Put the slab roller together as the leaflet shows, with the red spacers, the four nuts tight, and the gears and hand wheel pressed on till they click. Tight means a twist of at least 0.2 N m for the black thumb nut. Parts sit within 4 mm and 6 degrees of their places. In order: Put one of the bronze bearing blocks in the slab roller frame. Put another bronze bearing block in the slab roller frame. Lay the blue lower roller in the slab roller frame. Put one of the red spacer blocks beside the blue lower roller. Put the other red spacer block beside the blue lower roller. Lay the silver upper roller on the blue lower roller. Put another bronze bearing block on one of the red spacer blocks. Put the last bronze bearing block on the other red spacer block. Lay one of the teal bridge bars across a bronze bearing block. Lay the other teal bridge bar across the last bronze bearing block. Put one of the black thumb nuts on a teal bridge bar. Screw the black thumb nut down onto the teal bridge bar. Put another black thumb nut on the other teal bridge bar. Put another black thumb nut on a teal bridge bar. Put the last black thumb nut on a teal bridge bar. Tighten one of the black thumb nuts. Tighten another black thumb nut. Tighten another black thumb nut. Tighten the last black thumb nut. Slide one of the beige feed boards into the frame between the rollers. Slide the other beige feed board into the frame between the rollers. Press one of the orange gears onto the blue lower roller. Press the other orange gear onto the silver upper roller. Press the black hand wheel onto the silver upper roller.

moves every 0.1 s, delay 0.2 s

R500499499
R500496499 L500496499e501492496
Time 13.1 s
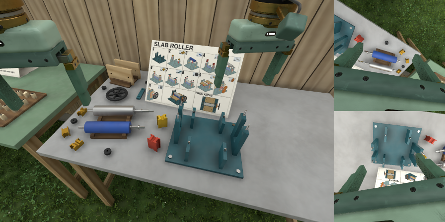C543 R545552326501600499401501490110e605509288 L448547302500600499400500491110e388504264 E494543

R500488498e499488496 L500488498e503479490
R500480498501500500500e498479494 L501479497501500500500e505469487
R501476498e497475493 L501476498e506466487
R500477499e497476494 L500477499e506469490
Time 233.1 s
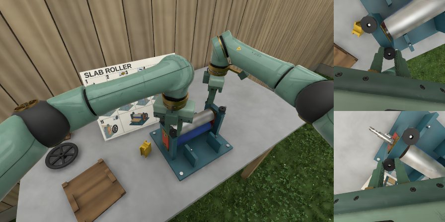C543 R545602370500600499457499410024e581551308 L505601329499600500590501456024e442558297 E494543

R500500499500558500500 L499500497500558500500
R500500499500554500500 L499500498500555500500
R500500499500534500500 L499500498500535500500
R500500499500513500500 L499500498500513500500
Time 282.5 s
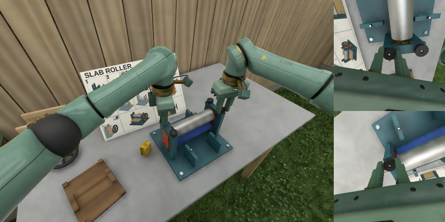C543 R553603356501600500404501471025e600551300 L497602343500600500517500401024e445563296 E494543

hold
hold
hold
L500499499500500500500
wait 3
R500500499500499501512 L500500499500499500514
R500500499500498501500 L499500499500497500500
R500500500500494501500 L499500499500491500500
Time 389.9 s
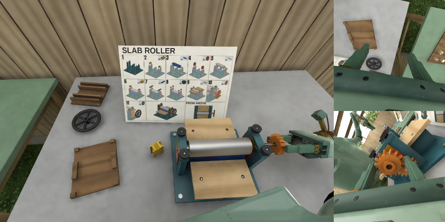C552 R583608299400499494495568573062e619588236 L401569270500600503400500502086e365533209 E484552

hold
R500500500
hold
hold
R498500499499500500500
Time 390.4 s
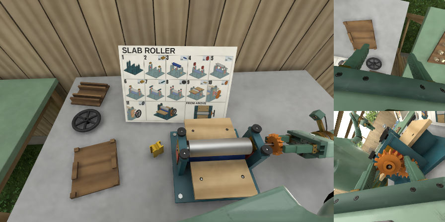C552 R582608299400499495495568573062e618589236 L401569270500600503400500502086e365533209 E484552

R495501499e496505499
R494501499e495505499
R494500500e496504499
R495499499e497503499
R493500499500499499500e497504499
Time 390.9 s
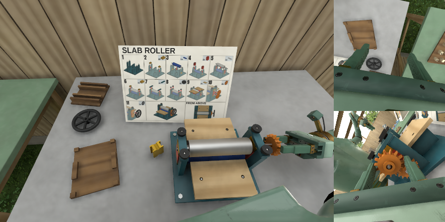C552 R580608299400499494495568573062e617590235 L401569270500600503400500502086e365533209 E484552

R491499499500499499500
R499499500500500500500
hold
hold
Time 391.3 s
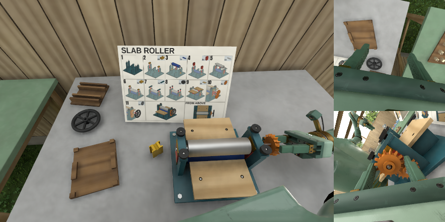C552 R579608299400499494495568573062e616591235 L401569270500600503400500502086e364533209 E484552

hold
hold
hold
hold
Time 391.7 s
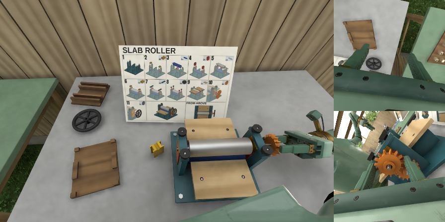C552 R580608299400499495495568573062e616591235 L401569270500600503400500502086e365533209 E484552

R499500499500499500500
R498500499
R497500500
R496500500
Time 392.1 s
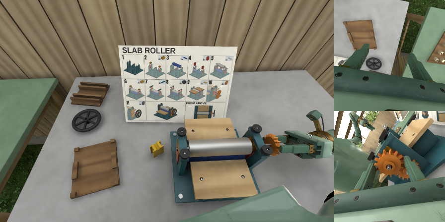C552 R579608299400499494495568573062e616590235 L401569270500600503400500502086e365533209 E484552

R497500499
R497500499
hold
R497500500
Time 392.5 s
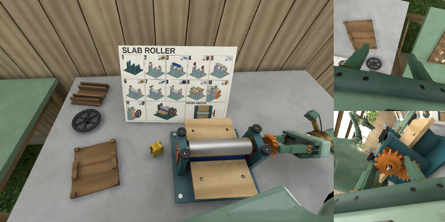C552 R578608299400499494495568573062e616591235 L401569270500600503400500502086e365533209 E484552

R497500500
R497500499
R497500499
R497500500
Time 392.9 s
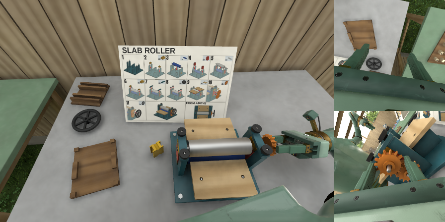C552 R577608299400499494495568573062e615592235 L401569270500600503400500502086e365533209 E484552

R497500500
R498500499
R498500499
R497500500
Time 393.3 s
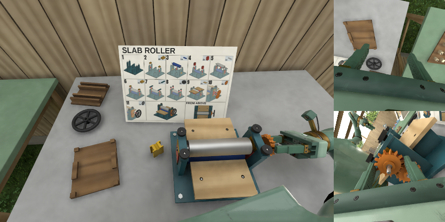C552 R576608299400499494495568573062e615592235 L401569270500600503400500502086e365533209 E484552

R497500500
R497500499
hold
R498500500
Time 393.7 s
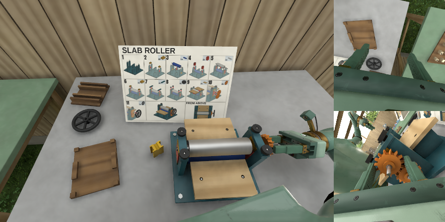C552 R575608299400499494495568573062e614593234 L401569270500600503400500502086e365533209 E484552

R497500500
R497500499
R497500499
hold
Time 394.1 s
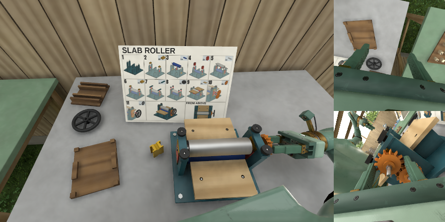C552 R574608299400499494495568573062e614593234 L401569270500600503400500502086e365533209 E484552

R497500500
R497500500
hold
R498500499
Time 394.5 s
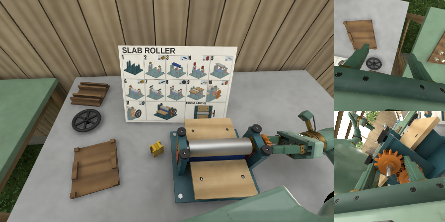C552 R573608299400499494495568573062e613593234 L401569270500600503400500502086e365533209 E484552

R497500499
hold
hold
hold
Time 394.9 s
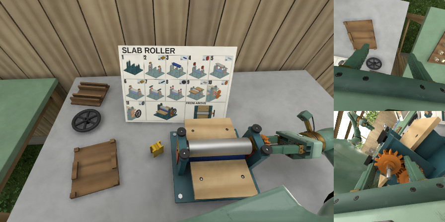C552 R572608299400499494495568573062e613594233 L401569270500600503400500502086e365533209 E484552

R497499499
R496499499
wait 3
R496499500
R496500499
R497500498
R497499498
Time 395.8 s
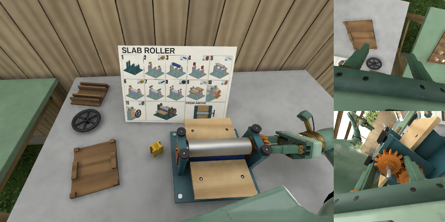C552 R572608299400499494495568573062e612594233 L401569270500600503400500502086e365533209 E484552

R496498499
R496498500
R497499500
hold
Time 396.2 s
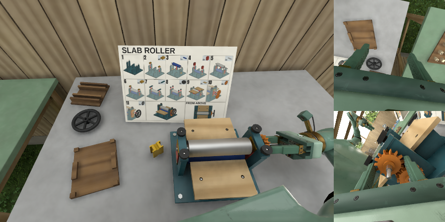C552 R572608299400499494495569573062e612594233 L401569270500600503400500502086e365533209 E484552

R496499501
R496500501
R497501499
hold
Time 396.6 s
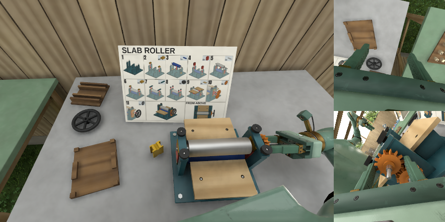C552 R572608299400499494495568573062e612594234 L401569270500600503400500502086e365533209 E484552

hold
R497502498
R497502497
R497501497
hold
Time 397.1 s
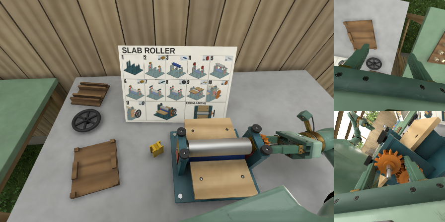C552 R572608299400499494495568573062e613594233 L401569270500600503400500502086e365533209 E484552

R497500497
R497498498
R496497499
R497497500
R497497501
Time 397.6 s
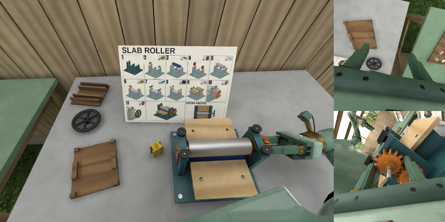C552 R572608299400499495496568573062e613594232 L401569270500600503400500502086e365533209 E484552

hold
R496497500
R496497498
R497497498
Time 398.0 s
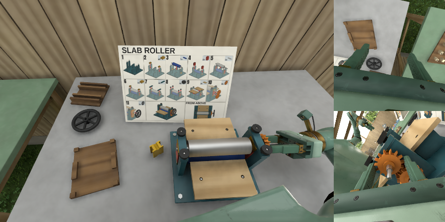C552 R572608299400500494495569573062e613594233 L401569270500600503400500502086e365533209 E484552

R497497499
R496496501
hold
hold
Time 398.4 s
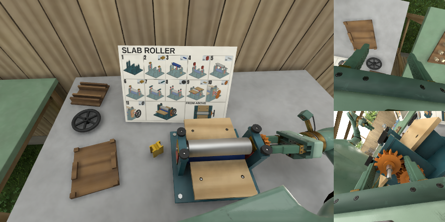C552 R572608299400500494496569573062e613593233 L401569270500600503400500502086e365533209 E484552

R497497501
R497497502
hold
R496497502
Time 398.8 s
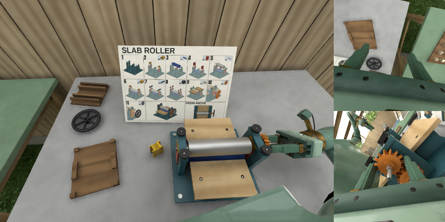C552 R572608299400500494495569573062e613593233 L401569270500600503400500502086e365533209 E484552

R496498503
R496499504
R497500502
R499499500500500500500
hold
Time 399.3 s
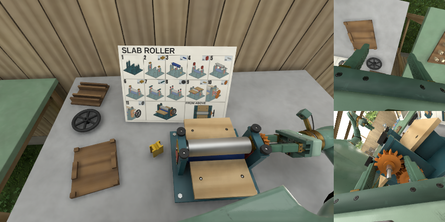C552 R572608300400500493495569573062e613594235 L401569270500600503400500502086e365533210 E484552

hold
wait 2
R497498501
R494498500
R491498500
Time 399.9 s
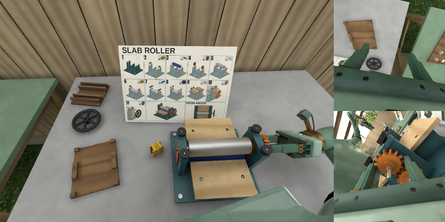C552 R572608299400500493495569572062e613593234 L401569270500600503400500502086e365533209 E484552

R490498500
R489498500
R488498500
R487498500
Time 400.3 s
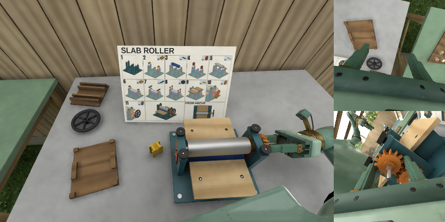C552 R571608299400500494495569572062e612594234 L401569270500600503400500502086e364533209 E484552

R487498500
hold
hold
R495498500500500500500
R493498500
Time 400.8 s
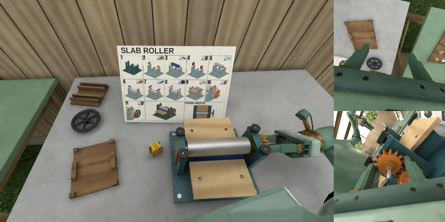C552 R571608299400500494495569572062e612594234 L401569270500600503400500502086e364533209 E484552

R494498501
R497498501
R499498501
R502498501
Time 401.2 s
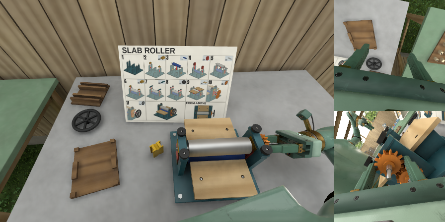C552 R572608299400500494495569572062e613593234 L401569270500600503400500502086e364533209 E484552

hold
hold
hold
hold
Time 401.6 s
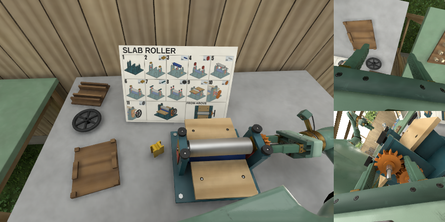C552 R572608299400500494495569572062e614593234 L401569270500600503400500502086e365533209 E484552

R500500500500500500500
hold
hold
hold
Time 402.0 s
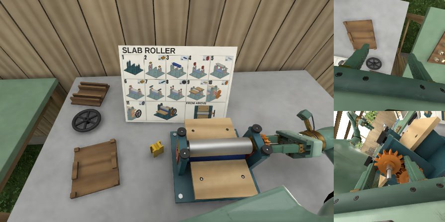C552 R572608299400500494495569572062e614593234 L401569270500600503400500502086e365533209 E484552

R501499500500500500510
R502499500500500500509
R502498501
R502498501
R502499500501500500500
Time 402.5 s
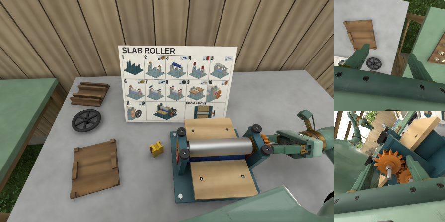C552 R573608299400500494495569572071e614593234 L401569270500600503400500502086e365533209 E484552

R510500500
R522500501
R532498502
R536495504
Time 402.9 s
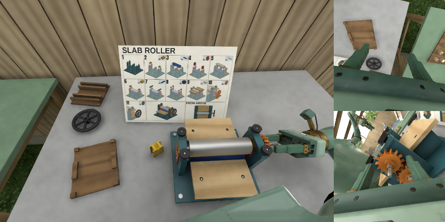C552 R577608300400500494495568573071e617590235 L401569270500600503400500502086e365533209 E484552

R517479510499500500500
R491460517499499501500e497505507
R473449521498499502500e488516509
R468446522497499502500e485518515
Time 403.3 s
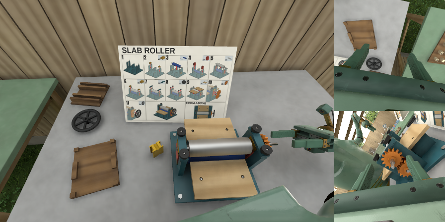C552 R585602303400500494495569572071e621585239 L401569270500600503400500502086e365533209 E484552

R466447521496499503500e484518521
R464448520496499504500e483518526
R459451518495499504500e481518529
R455453517495499503500e479516532
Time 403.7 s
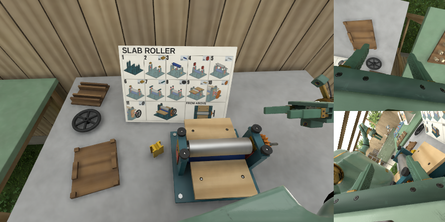C552 R572581312400497492492572569071e616592245 L401569270500600503400500502086e365533209 E484552

R449461514496499498500
R445469512498499491500
R440480509499499482500
R438490508500498474500e503476552
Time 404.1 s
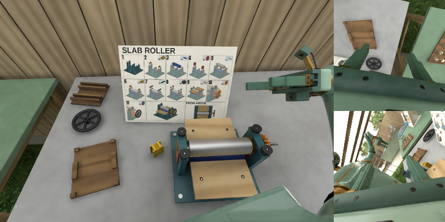C552 R552563319401497489491576564071e609597258 L401569270500600503400500502086e365533209 E484552

R438501507501498468500e503465558
R441510506503499465500e497458562
R447519505504500464500e487457561
R452525505504501464500e473460560
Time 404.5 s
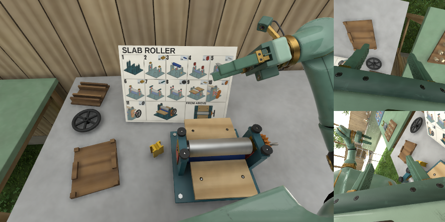C552 R524562322410541485522572566071e609583286 L401569270500600503400500502086e365533209 E484552

R457531507505502463500e462463556
R460535508506502463500
R465541509507502463500
R469547509507502463500
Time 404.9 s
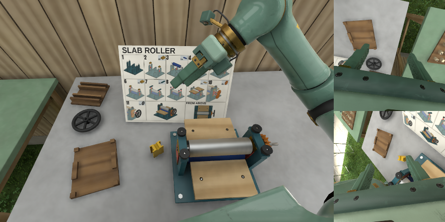C552 R507572324438577489551552569071e599571304 L401569270500600503400500502086e365533209 E484552

R474552510506503466500
R479554511505503470500
R486546509504502477500e457489510
R491534507503501486500e472494504
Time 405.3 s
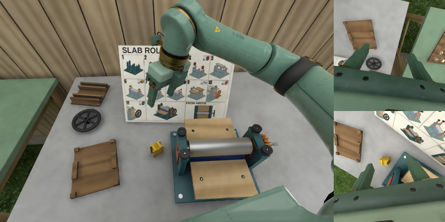C552 R495592328482598496570516570071e576559319 L401569270500600503400500502086e365533209 E484552

R495523505502501494500e485499501
R496516503e493502500
R497509501
R498503500501500500500
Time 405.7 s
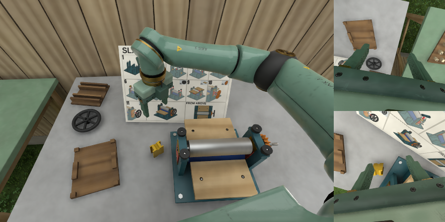C552 R491606331500600499573501569071e563557322 L401569270500600503400500502086e365533209 E484552

hold
hold
B500500501
B501502507
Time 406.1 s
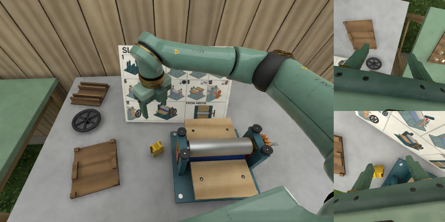C552 R490607331500600500573500569071e562557322 L401569270500600503400500502086e365533209 E484552

B504505520
B507509536
B509513551
B511516562
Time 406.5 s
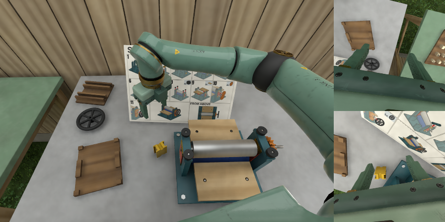C552 R490607331499600500573500569071e564557321 L401569270500600503400500502086e365533211 E484552

B512518569
B512519572
B512518570
B511516563
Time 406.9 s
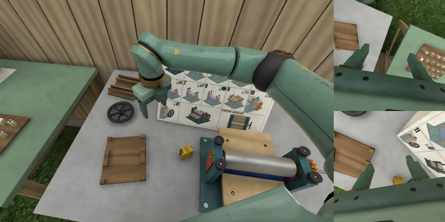C552 R490607331500600500573500569071e566557319 L401569270500600503400500502086e366533212 E484552

B509513552
B507510539
B504506522
hold
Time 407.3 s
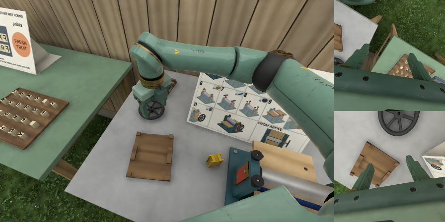C552 R491607331500600500573500569071e565557320 L401569270500600503400500502086e366533211 E484552

hold
hold
hold
hold
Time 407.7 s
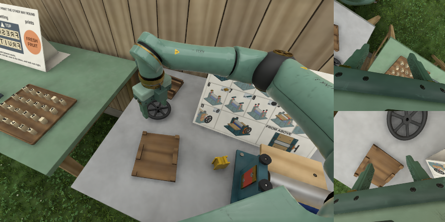C552 R490607331500600500573500569071e562557321 L401569270500600503400500502086e365533209 E484552

R499503510
R499506522
R499510535
R500513542
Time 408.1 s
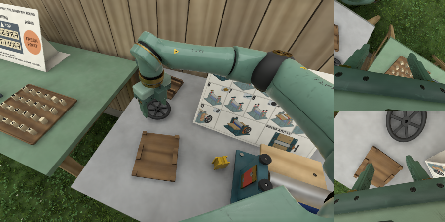C552 R490608334500600500573500569071e562557322 L401569270500600503400500502086e365533209 E484552

R502518542
R502521535
R501520522
R501516511
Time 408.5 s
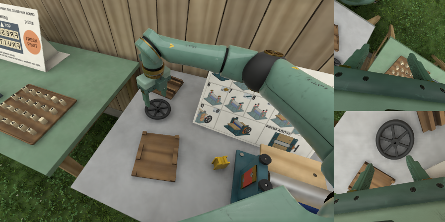C552 R490616351500600499573500569071e556558321 L401569270500600503400500502086e365533209 E484552

R500509503
hold
hold
hold
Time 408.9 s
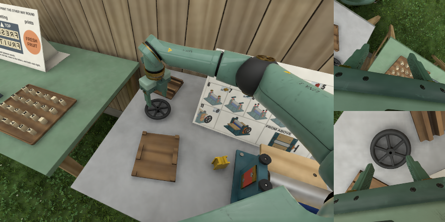C552 R490620354500600500573500569071e554560321 L401569270500600503400500502086e365533209 E484552

R501511502500500500489
R501523503500501500500
R501531503499502500500
R500531502
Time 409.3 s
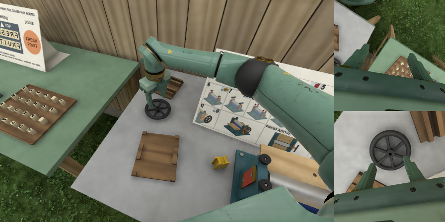C552 R491625355500600500573500568060e553562320 L401569270500600503400500502086e365533209 E484552

R500527501500501500500
R500520500
R500511500
hold
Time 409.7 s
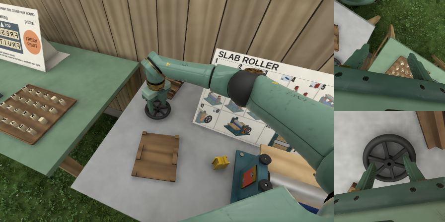C552 R491636356500600499574501567060e550567317 L401569270500600503400500502086e365533209 E484552

hold
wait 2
R501499500500500500460
R501499500500500500460
R500499499500500500460
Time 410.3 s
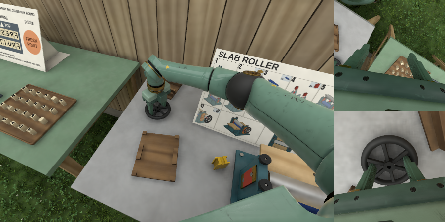C552 R491637356500600499574501567060e550568317 L401569270500600503400500502086e365533209 E484552

R500500499500500500460
R500500499500500500460
R500500500500500500460
hold
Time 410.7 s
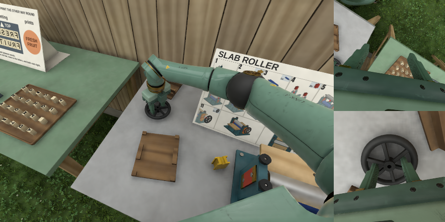C552 R491637356500600499574501567049e550568317 L401569270500600503400500502086e365533209 E484552

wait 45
R500497500
R500486499
R501472497e508490505
R501459488
R501453476
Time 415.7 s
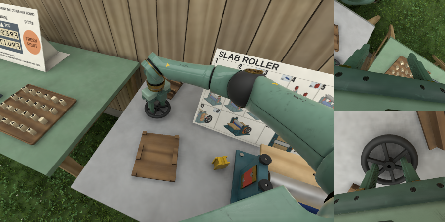C552 R491633355500600499574500567048e551567318 L401569270500600503400500502086e365533209 E484552

R502455463
R503461453
R503468451
R502473456
